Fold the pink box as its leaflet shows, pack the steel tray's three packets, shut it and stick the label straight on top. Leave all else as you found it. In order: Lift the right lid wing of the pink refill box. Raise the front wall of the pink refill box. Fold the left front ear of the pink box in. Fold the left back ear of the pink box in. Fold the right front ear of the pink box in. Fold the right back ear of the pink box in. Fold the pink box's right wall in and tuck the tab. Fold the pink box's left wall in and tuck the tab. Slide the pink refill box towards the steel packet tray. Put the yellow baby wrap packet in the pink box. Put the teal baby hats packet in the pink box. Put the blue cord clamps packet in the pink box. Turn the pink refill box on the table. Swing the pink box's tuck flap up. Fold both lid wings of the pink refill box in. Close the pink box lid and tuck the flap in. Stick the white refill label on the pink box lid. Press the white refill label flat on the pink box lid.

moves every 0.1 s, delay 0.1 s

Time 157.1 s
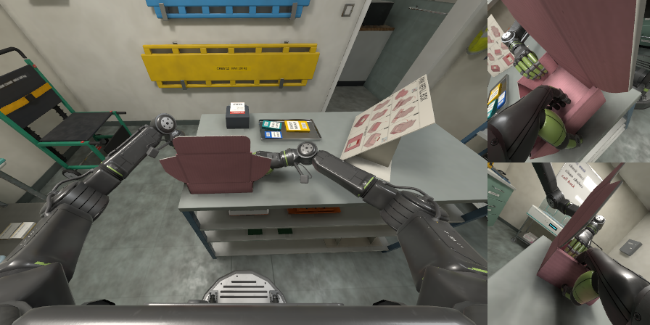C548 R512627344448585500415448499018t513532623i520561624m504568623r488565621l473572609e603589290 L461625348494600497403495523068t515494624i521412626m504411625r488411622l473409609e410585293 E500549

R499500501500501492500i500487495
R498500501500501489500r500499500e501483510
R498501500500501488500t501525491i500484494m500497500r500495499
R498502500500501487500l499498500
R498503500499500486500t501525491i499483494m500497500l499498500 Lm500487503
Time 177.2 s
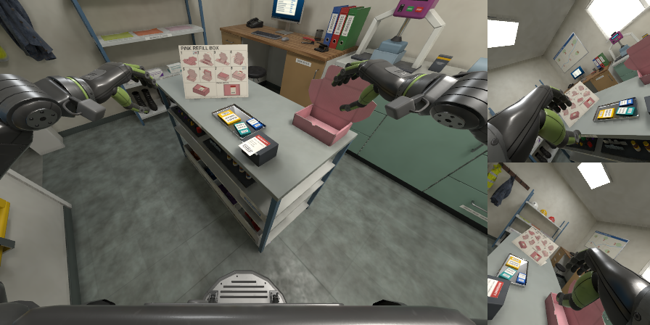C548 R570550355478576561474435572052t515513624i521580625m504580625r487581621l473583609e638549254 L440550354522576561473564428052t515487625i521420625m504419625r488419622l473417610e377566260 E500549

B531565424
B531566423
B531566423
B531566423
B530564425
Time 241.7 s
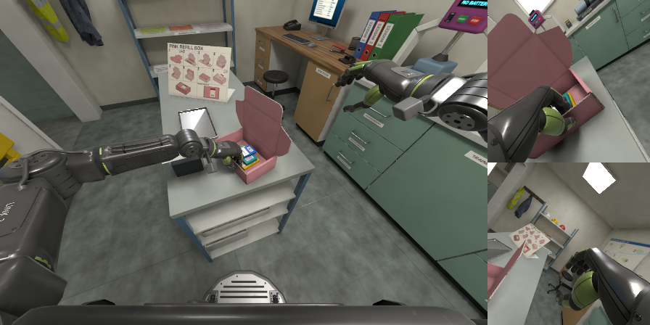C548 R572550353478576560474436572052t515513624i521581625m504580625r488581622l472583609e638549251 L499618352517598511418520446000t516460624i523448625m505448624r487449621l472449609e405565297 E500549

L518498495500484499500t502470485l501502499
L518498496500484499500
L518497496501485500500
L519498497501485500500
L519498498501484499500
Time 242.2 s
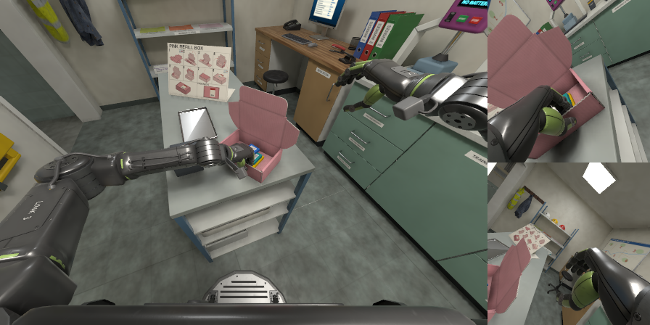C548 R572550353478576560474436572052t515513624i521581625m504580625r488581622l472583609e638549251 L509617350513598516436520426000t516460624i523448625m505448624r488449621l472450609e413571301 E500549

L519498499500485499500t501470485i496518491l502501500e527509509
L519498499500485500500e529506510
L519498499501485500500
L519499499501485500500
L517497499501485499500
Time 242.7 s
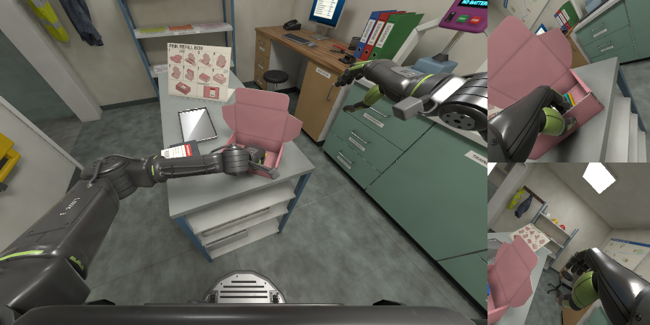C548 R572550353478577560474436572052t515513624i521581625m504580625r488581622l472583609e638549251 L519617350508598519460521411000t516460624i523448625m505448624r488449621l473449609e427577305 E500549

L515498499500485500500
L513498499500486500500
L512498499501486500500
L510499499501487500500e527500502
L509499500500489500500i496519490l500501499
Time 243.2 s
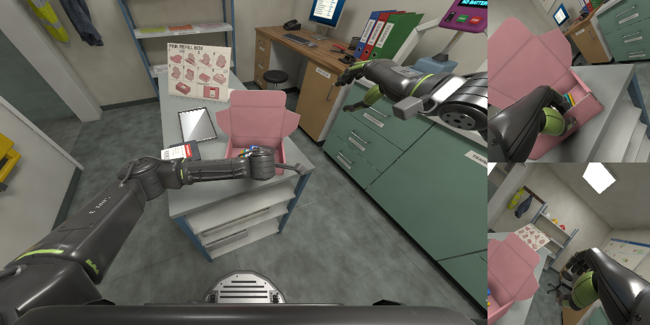C548 R572550353478576560474436572052t515513624i521581625m504580625r488581622l472583609e638549251 L527617350503598520485521403000t516460624i523448625m505448624r488449621l473449609e443580307 E500549

L507498500501490500500
L505498500501492500500
L503498499500495500500
L501498499500497500500
L500499499
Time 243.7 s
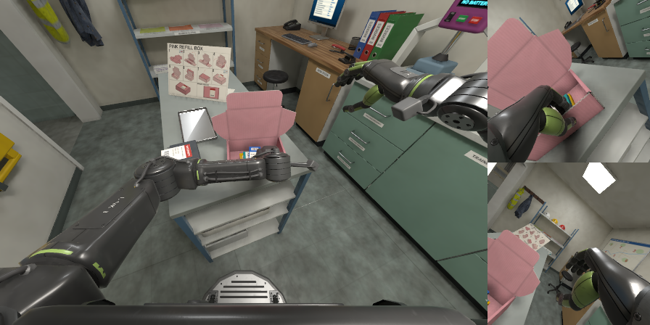C548 R572550353478576560474436572052t515513624i521581625m504580625r488581622l472583609e638549251 L530617351500598521499521402000t516460624i522448625m505448624r488449621l472450609e453581307 E500549

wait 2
Lt500471485m500507496l502500500
R499499500t500506500i500495500m500495500r500495500l500494500
R497500503498499503500 L498498499500502500500
R495502507495498507500t500506500i500495500m500495500r500495500l500494500 L497499499500504500500
R493503512492498511500t500504500i500496500m500495500r500495500l500496500 L496499499500507500500
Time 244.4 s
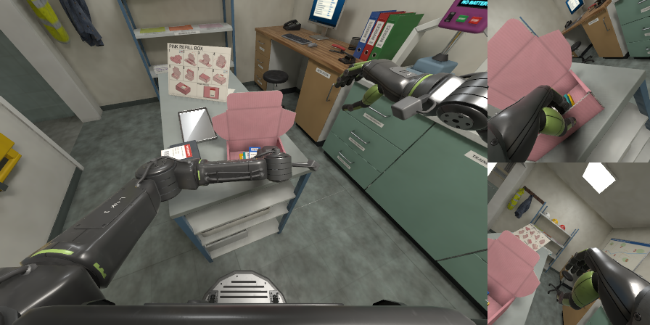C548 R571550354476577560475436573044t515517624i521577625m504576625r488577622l472578609e637549252 L530618351500598520499520402000t515460624i522448625m504448624r488450621l473449609e453581307 E500549

R492504516490497513500t500504500i500496500 L495499499500508500500
R491505517489496514500t500507499i500497500m500498499 L495499499501508500500
R492506517489497515500t500501500m500499500 L496499498501507499500
R492505517489497515500t500508498i500496499m500497499 L497499499500505499500
R492505517489497515500t499498500i500499500m500500501 L498498499500503500500
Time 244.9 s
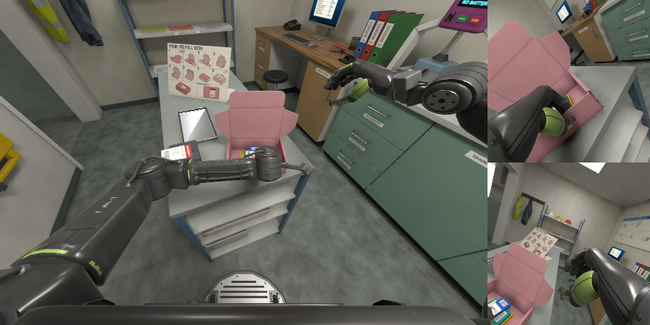C548 R567554362455578543485446583032t516524624i521572625m504572625r488572622l472574609e635550261 L529618351503598521486521403000t516460624i522447625m504449624r488450621l474449609e447581307 E500549

R491506518489497515500
R491506518489496515500m500501500 L499499499
R491506517489496514500 Lt500472486i498521489r500501500l499500500
R491507517488497514500
R491506517489497515500
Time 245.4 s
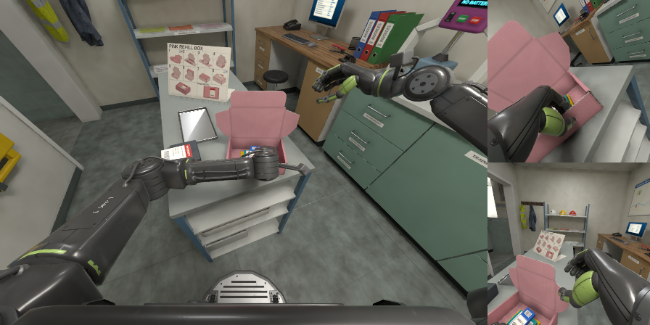C549 R562557371432569523492461592033t515523624i521571625m504571625r488572622l472574609e630553272 L528618351503598521484521404000t515460624i521447625m504449624r488450621l474449609e446581307 E500549

R491506517489497515500 Lt500472487i499520490r501503499
R491507517489497515500
R491507517489497515500
R491508517489496515500
R490508517489496514500
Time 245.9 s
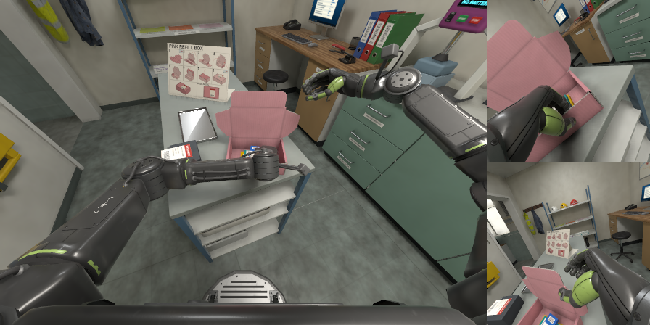C549 R557561380414551505494480598033t515523624i521571625m504571625r488572622l472574609e622560283 L528618351503598521484521404000t515460624i522447625m504449624r488450621l473449609e446581307 E500549

R490508517489497514500
R491506516489497514500
R493505512492498511500
R494503507495499507500
R497501502
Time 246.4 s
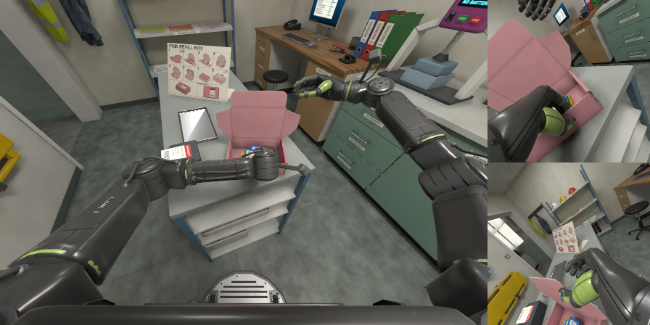C549 R552564389404527492491498600033t515523624i521571625m504571625r488572622l472574609e610565294 L528618350503598521484521404000t515460624i522447625m504449624r488450621l473449609e446581307 E500549

R498499499499500501500
Li497521489r500502499l500501500
R499498499
hold
R498499499i500501500r500498500l500498500
R493500497t501506500i500498500m500499500e501497500
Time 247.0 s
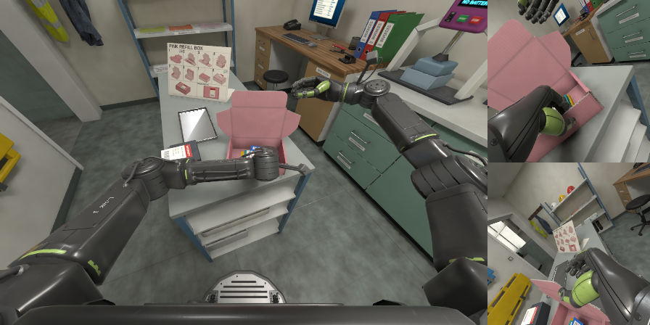C549 R552565390403524491491500600033t515523624i521571625m504571625r488572622l472574609e608566295 L529618350503598521484521404000t515460624i521448625m504449624r488450621l472450609e446581307 E500549

R486502496501501499500t500502500i500498500m500498500e502499499 Ll501501499
R480503495502502500500t501508499i500496500
R477505495501502500500t500503500i500497500m500496500r500495500l500495500
R480503496i500496500m500496500r500494500
R485502497t500501501i500496500m500496500r500494500l500495500
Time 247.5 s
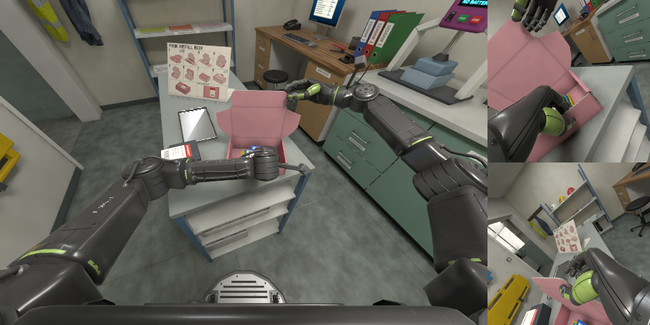C549 R544567388403524493493499600023t515529624i521567625m504568625r488567622l472570609e610567294 L528618350503598521484521404000t515460624i521448625m504449624r488450621l473450609e446580307 E500549

R491501498t500502500i500496500m500496500r500494500l500495500
R496500498t500503500i500496500m500496500r500494500l500495500
Rt500504500i500496500m500495500r500494500l500495500
Ri500496500m500495500r500494500l500495500
R499498499501500500500t499504500i500496500m500495500r500494500l500495500 L499499499
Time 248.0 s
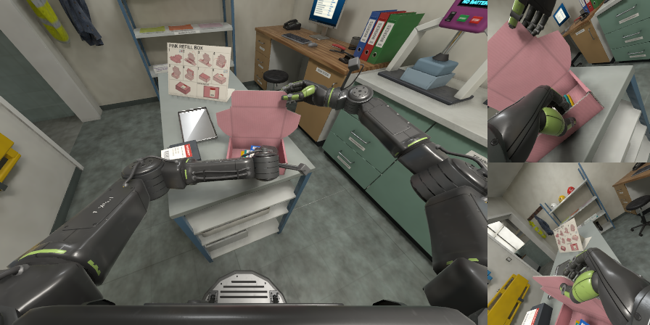C549 R541568388403524493493499600013t516532624i521561625m504561625r488558622l472562609e609567294 L528618350503598521484521404000t515460624i521448625m504449624r488450621l473450608e446580307 E500549

R499498498502500500500t499504500i500496500m500495500r500494499l500495500
R498499497505500500500t500504500i500496500m500495500l500495500 L499500499
R499499495509499499500t500504500i500495500m500495500l500495500
R499499494514498499500t500504500i500495500m500495500 Lt499472487l502500500
R499500493517498499500t500505500
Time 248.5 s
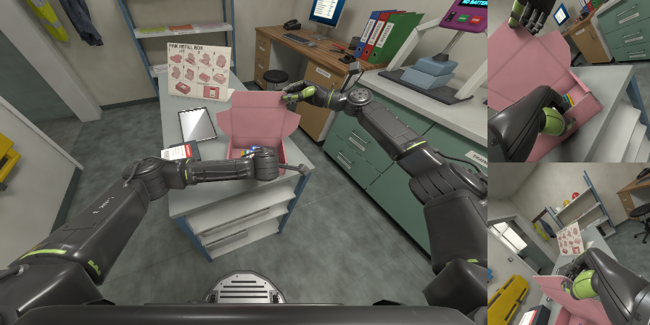C549 R541568387403526495492489599001t515538624i521555626m504553625r488551621l472554609e609569293 L529618351503598521484521404000t515460624i521448625m504449624r488450621l473450608e446581307 E500549

R498501492518498499500t501511496i499494497m500498498r500497500l500497500
R498501491518497499500t502522490i499488494m501496497
R498501492519497499500t503531484i499482491m501494496
R499502493518496498500t502528485i499481491
R499501493518495497500t500528486i495480491m500494497l500499500e491508503 Ll499500500
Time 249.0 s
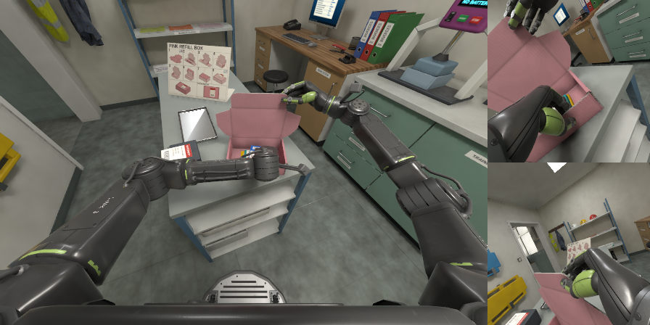C549 R540569384404528499487457589000t520541624i527555626m504550624r488548621l472551609e607579291 L529618351503598521484521404000t515460624i521447625m504449624r488450621l474449609e446581307 E500549

R499501493518495496500i493480491
R499503493518495496500t498527486i495478490m500496498
R499504494518494496500
R498505494517494495500t496525487i499476489m501497499e483508508
R498505494517495495500
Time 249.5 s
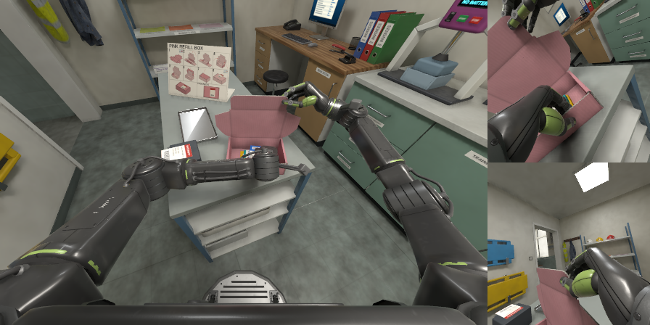C548 R541569381406534500475432569000t522543623i522558626m504548623r488548621l472550609e602583293 L529618351503598521484521404000t515460624i521447625m504449624r488450621l473449609e446581307 E500549

R498507494517495494500
R499509495517496493500t493525487m500499500
R499509496517496493500
R499510496517496492500t490522488i499475489
R499511496517496492500t489520489i499475490 L499499499t498473487i498522488m501507496r500501500
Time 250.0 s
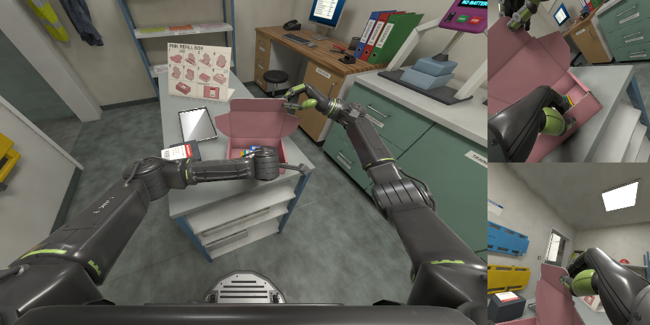C548 R540571379409541506465416542000t524547622i520560627m505547623r488548621l472550609e597585296 L529618351503598521484521404000t515460624i521447625m504449624r488450621l473449609e446581308 E500549

R498512496517497492500t488518490m500497498
R498513496517497492500
R499514497517497491500t484517490i497474489
R498516498517498491500
R498516499517499492500t481517491i495475490e498499501
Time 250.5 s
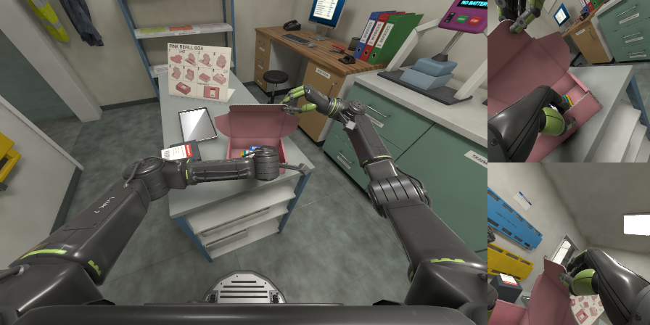C548 R540573378414548516454412511000t529546622i526561628m505545621r488548621l472550609e595584298 L529618351504598521484521404000t515460624i520447625m506449624r488450622l473449609e446581308 E500549

R498513498518499493500t480523487i492479491m500499499e500498501
R499512497518499492500t482524487i494477490m501493496
R499513497517499492500t486520489i500473488m501488494
R499512498517499493500t486522488i497476490
R500510498518499494500t487526487i495479491m501489494
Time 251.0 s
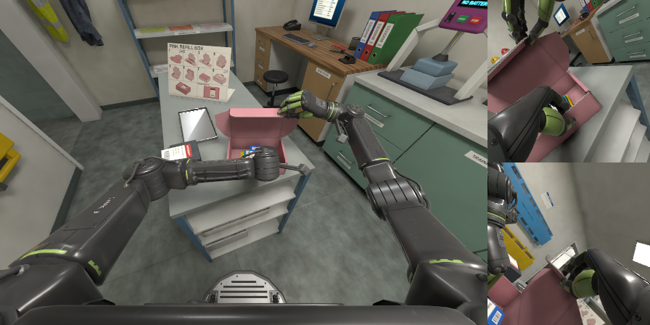C548 R540579378418547532446418482000t519540624i523558627m503551624r488548621l472550609e594585297 L529618351504598521484521404000t515460624i520447625m506449624r488450622l473449609e446581307 E500549

R500510499518499495500i497478490m503489493
R500511499518499495500i499476490m502487493
R500513500517499495500t490525487i501476489m499488494
R501513501517500495500t489527486i500479490m497488494
R500512502517500495500m497485492
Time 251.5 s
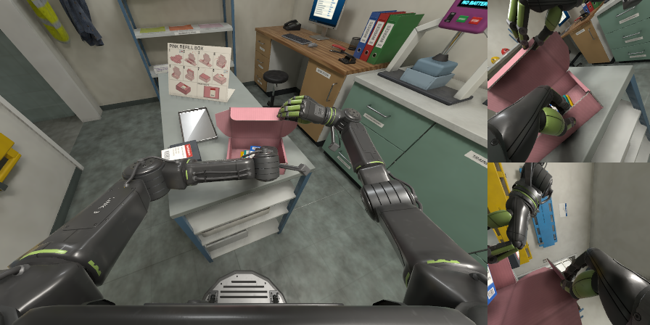C548 R540582378418535546445430455001t517539624i520556626m506554625r488548621l472550609e592588297 L529618351503598521484521404000t515460624i520447625m506449624r488450622l473449609e446581307 E500549

R500509502518500495500 Li499522489m499506497r500503499
R499509502517501495500m498486493
R499508501514501495500i499482492m496485492
R499506501510501495500 Lm500507496r501504499
R499503501505501496500i501480491m500485491
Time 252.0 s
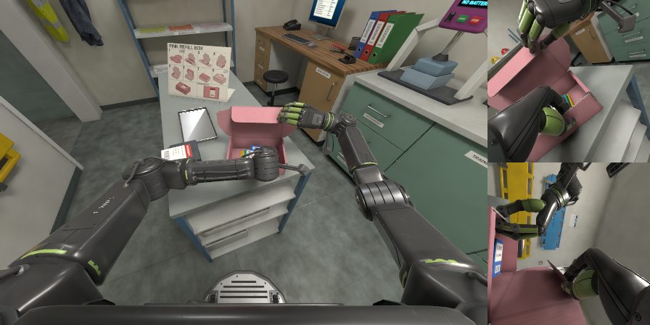C548 R540585379419520555444447436001t515538624i517555625m506553625r488548621l472550609e589589298 L529618351503598521484521404000t514460624i520448625m504449624r487450622l473449609e446581307 E500549

hold
hold
Ri500482492m499485491
R499501500
hold
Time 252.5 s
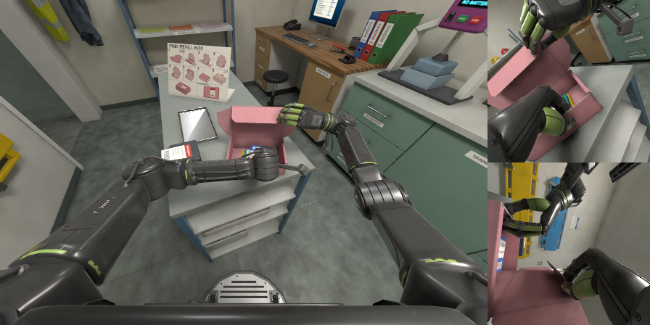C548 R540586379419519555444449435001t514537624i520555625m504552624r488548621l472550609e588588298 L529618351503598521484521404000t514461624i520448625m504449624r487450623l473449609e446581307 E500549

hold
R499499499496501497500
R499497499491501497500
R499495498486501497500t494529486e509497498
R499494497483501497500
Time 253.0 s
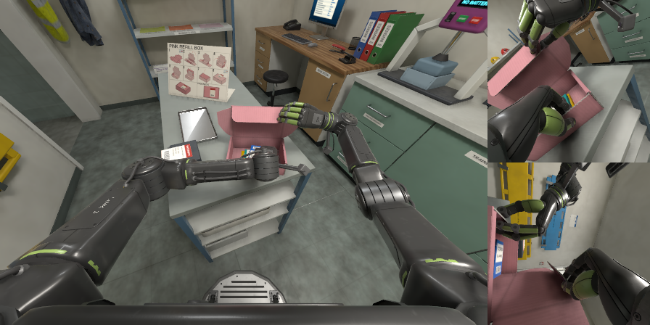C549 R540585379419524553444444439001t514537624i520555625m503551623r488548621l472550609e589588298 L529618351503598521483521404000t514461624i520448625m504449624r487450623l473449609e446581307 E500549

R499493497481501498500
R499493497480501498500m502485491
R499493498480501498500
R499493498480501498500
R499493498480501498500
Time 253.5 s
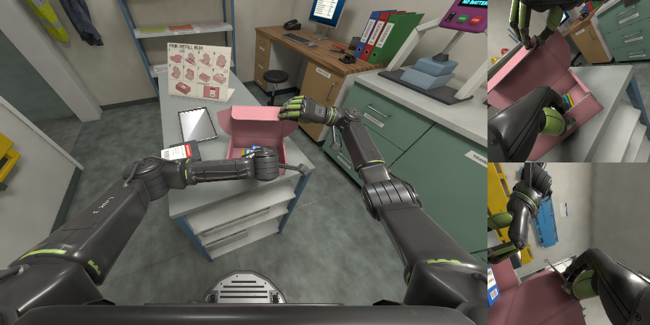C549 R540582378418539542445427461001t514537624i520555625m504552624r488548621l472550609e592587297 L529618351503598521483521404000t514461624i520448625m504449624r487450623l473449609e446581307 E500549

R499493499480500498500
R499493500480500498500
R498493499480501499500
R499493499481501500500t494529487i500483493m501484490
R499493500481500501500e504490503
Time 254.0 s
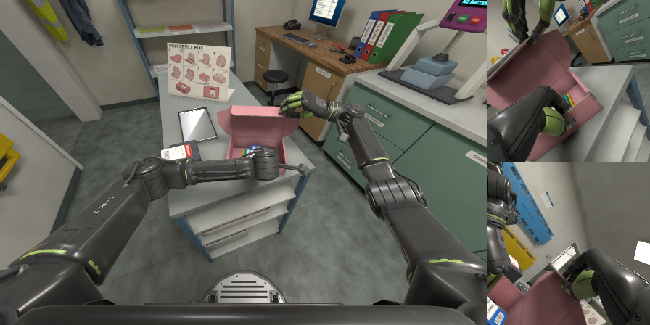C549 R540578377417549528447416489001t514537624i521554625m504552624r488548621l472550609e594585297 L529618351503598521483521404000t514461624i520448625m504449624r487450623l473449609e446581307 E500549

R499493501481500502500i498485494m501484490
R500493501482500503500t494531486i495490496
R500493500484500504500 Lt499474488
R499494500486500503500t498523490i498491496m501489493
R499496500491500501500t499507498i500497499m500496498
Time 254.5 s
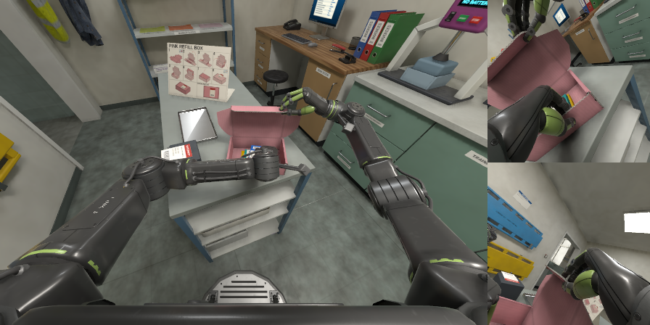C549 R540575378413547513455412518000t512537624i523554626m504551623r488548621l472550609e595584297 L529618350503598521483521404000t514461624i520448625m504449624r487450623l473449609e446581307 E500549

R500497499495500500500t501498500i501500500m500501500r500501500l500501500
R504495498497500499500t501496500i501503500m500503500r500504500l500504500
R510492498497500499500t500495500i501505500m500506501r500506500l500505500 Lt499479492i499516492m501505498r501503499
R519487498495500500500t500486499i501516499m500516501r500519501l499518501 Lt499493498i500505498m500502499r500501500
R525484498493500501500t501494500i498508500m500508502r500511500l500509500 Lt500501500i499498500m500499500r500499500l500499500
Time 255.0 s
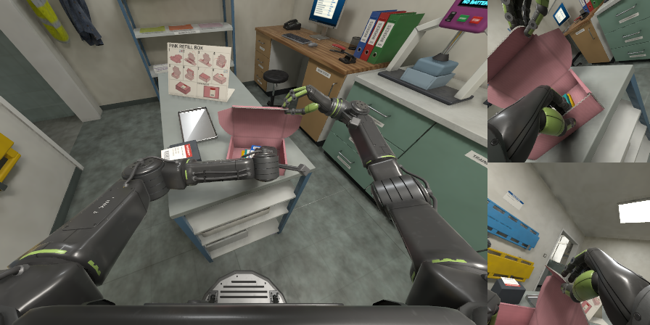C549 R544573378412547509456414527010t513532625i524558626m504556623r488553621l472555609e596583297 L529618350503598521484521404000t514462625i522449625m504449624r487450623l473449609e446581307 E500549

R525486498491502501500t501494500i498509500m500511501r500510500l499513500 L500496499500499500500t500502500i500496500m500496500r500496500l500497500
R522492499489504501500i498504500m500506501r500507500l501508499 L499492499500498500500t500499500i499500500m500499500r500500499l500499500
R517499501487506502500t501499500i499503500 L498480499501495499500t500500499i500499500m500498500r500498500l500498500e505490504
R512505502485508502500i499501500l501503500 L495470500501492499500t500505499i500494500m500495500r500493500l500493500e505485506
R509509503484510502500 L482468501504495499500t500515499i500486500m500488500r500479499l500482500
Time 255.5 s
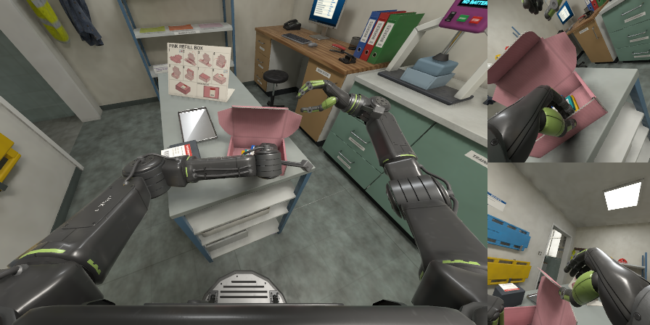C549 R556570379411546506463422550031t515524624i522570625m504569625r488570622l473572609e604581293 L528611351502598522491522403005t514465624i521444625m504445624r487446623l473445609e447577308 E500549

R509510503484511502500e515505486 L468473502507501499500i500486500m500487501r500482500
R508509503484511502500e515502486 L455478503509506498500t501508500m500490501r500490499l500489500
R508508503484510503500e513501488 L448482503511509497500
R509509503484510503500 L445483503512510497500t501499500l500498500
R509509503485510502500 L446484503511510497500m500499500
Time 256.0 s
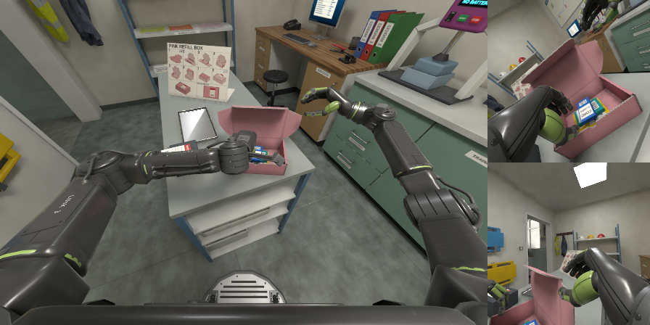C549 R561575381411544509477438575031t515524624i521570625m504569625r488570622l473572609e610582287 L508600353508593536484537409031t515477624i521431625m504431625r487430622l473428609e427574306 E500549

R510508502485510502500 L447484503511510497500e435490464
R510509503484510502500 L448485503511510497500e440487459
R510509503484510502500 L453487505508508495500
R509509503484510502500 L461490509504505493500
R509508504484511502500 L475492514499501489500
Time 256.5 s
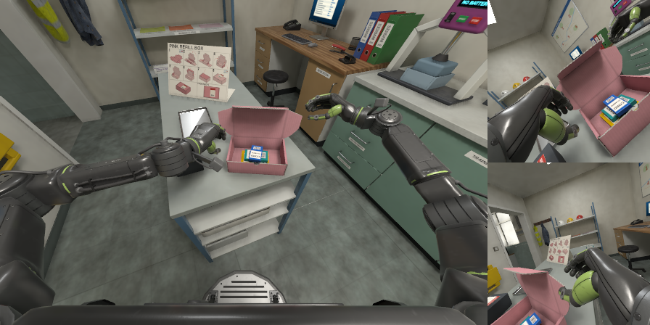C548 R567581383411544513495462592031t515524624i521570625m504569625r488570622l473572609e617580281 L482592356522584550473555421031t515476624i521431625m504430625r487430621l473428609e395569287 E500549

R510509504485511502500 L486496517494498486500
R511510504484510502500 L491498519491496484500
R510509503484510502500 L493498519490495484500
R506507501486511502500 L493498518491495484500
R502506499488512502500 L492498518491495484500
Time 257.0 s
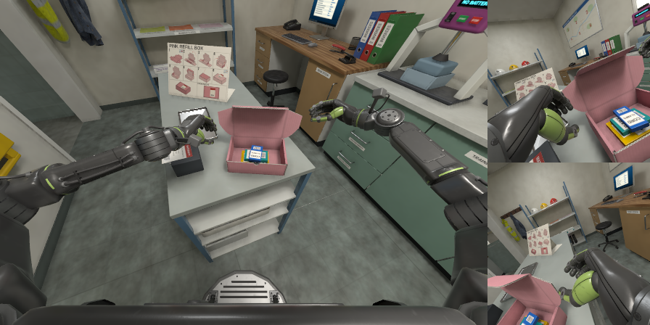C549 R572586386413545517515491598031t515524624i521570625m504569625r488570622l473572609e622574279 L476590366542581542491549413031t515476624i521431625m504430625r487430621l473428609e390568281 E500549

R494503495491513501500 L492499517491495485500
R487501492495514500500e512472493 L493499517492496486500
R487499492499511500500e509475495 L493499517492496485500
R491498493500507501500e505483497 L492499518491495484500
R495500496 L492499518490495484500
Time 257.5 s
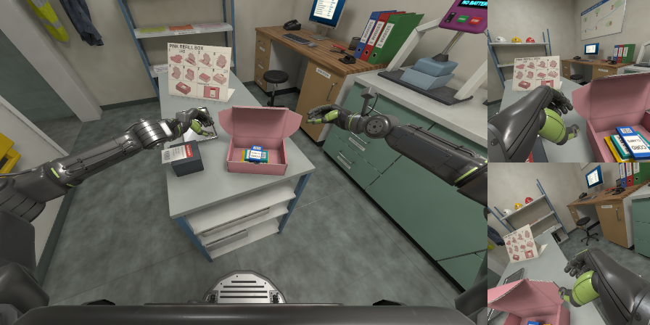C548 R569588384417546531536500593031t515524624i521570625m504569625r488570622l473572609e628563275 L473590376561572533511534407031t515476624i521431625m504430625r487430621l473428609e391569283 E500549

L493499518491495484500
R499499499500501500500 L493499518491495485500
R499499498 L493499518491495485500e506496508
R499499498500500500500 L493499517491496485500
L493500516492496485500
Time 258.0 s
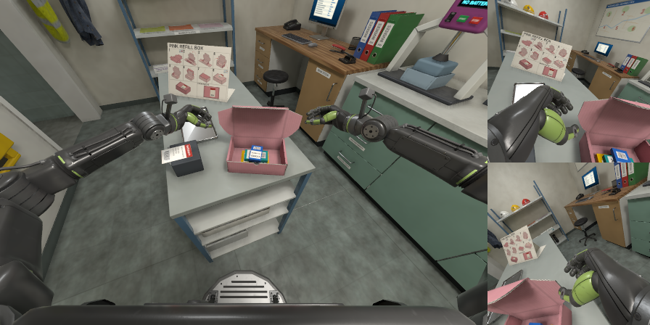C549 R568588383418546533538501593031t515524624i521570625m504569625r488570622l473572609e628561275 L470589385578556528526512404031t515476624i521431625m504430625r487430621l473428609e394568286 E500549

L495499512494496488500
L496499507496497493500
L497499503498499497500
hold
L500499499
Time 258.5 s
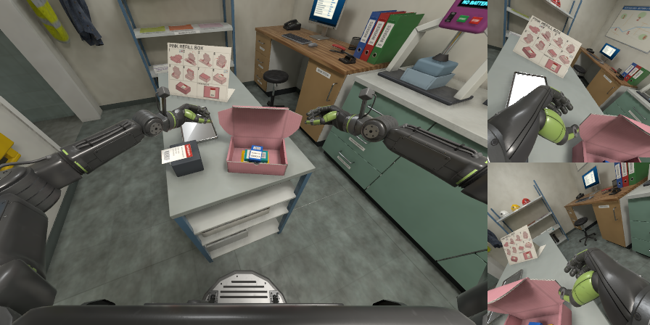C549 R568588383417546533538501593031t515524624i521570625m504569625r488570622l473572609e628561275 L468589391585546527530499405031t515476624i521431625m504430625r487430621l473428609e396568288 E500549

hold
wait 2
L500499498
R498499498 L501499498
hold
L500499498
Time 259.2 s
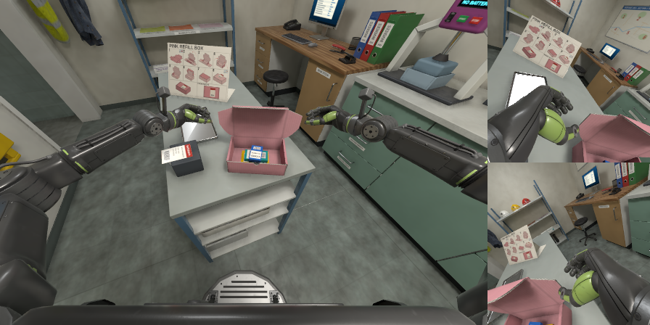C549 R568588383417546533538501593031t515524624i521570625m504569625r488570622l473572609e628561275 L468589390585546527530499405031t515476624i521431625m504430625r487430621l473428609e396568288 E500549

hold
hold
R495500499500501500500 L505496500500501500500
R489500499500503500500t500501500r500498500l500498500 L512494502r500503500l500502500
R483500500500503500500t501506499i500497500m500499500 L520492503500502500500t500493499i500503500m500501500
R480500501500502500500t500502500m500498500r500498500 L525491503500503500500t500498500i500502500m500502500l500502500
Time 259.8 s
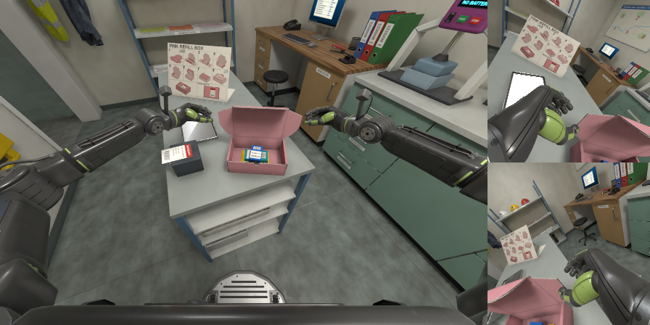C548 R566589383418546535539501592030t515524624i521570625m504569625r488570622l473572609e628561275 L471588391585546526530499404031t515476624i521431625m504430625r487430621l473428609e397568290 E500549

R480500502t500507499i500496500 L526493501t501490498i500505499m500503499
R483499502t500503500i500495500m500496500r500495500l500495500 L523496499t500499501i500503501m500504501r500504500l500504500e512500510
R488498501i500495500m500495500r500495500 L516499497t499499501i500503501m500504501r500505500l500505500
R493498500t500502501i500495500m500495500r500495500l500495500 L508499497t499500502i500503501m500504501r500505500l500505500
Ri500495500m500495500r500495500l500495500 L502499498t500497501i500506500m500505500r500505500l500505500
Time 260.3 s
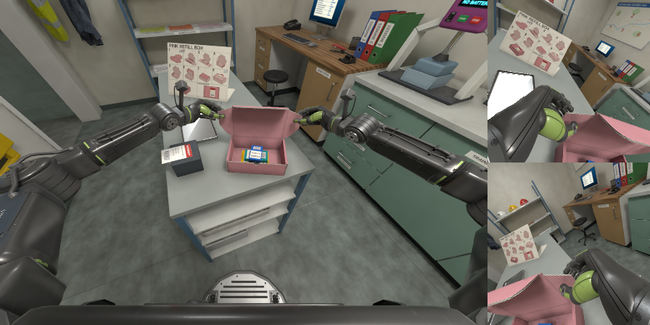C549 R557589385419546536541501591019t515530624i521563625m504565625r488565622l473567609e624565279 L483585392586546523527499404020t515470624i521435626m504435625r487436621l472433609e403568295 E500549

Rt500503500i500495500m500495500r500495500l500495500 Lt500495500i500507500m500506500r500505500l500505500
Rt500505500i500494500m500495500r500495500l500494500 Lt500494500i500507500m500506500r500505500l500505500
R500499498500501500500t500505500i500494500m500495500r500494500l500494500 Lt500494500i500507500m500506500r500505500l500505500
R499499497500503500500t500505500i500494500m500495500r500495500l500494500 L501499497500498500500t500494500i500507500m500506500r500505500l500505500
R498499496500505500500t500505500i500495500m500495500r500494500l500494500 L501499495500495500500t500499499m500506499r501500500l500505500
